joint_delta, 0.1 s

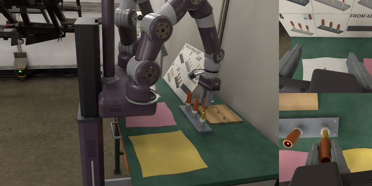R joints -14 15 21 115 0 29 2, 373 -112 959, -1 0 -100, 20 -98 0, 25. L joints 53 -19 26 129 43 32 -96, 295 366 1077, 47 3 -88, -12 -99 -9, 94. Torso joints 719. Base. Camera -97 -981 1414, 17 90 -41, 99 -16 4

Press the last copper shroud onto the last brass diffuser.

R502504507501505484493475
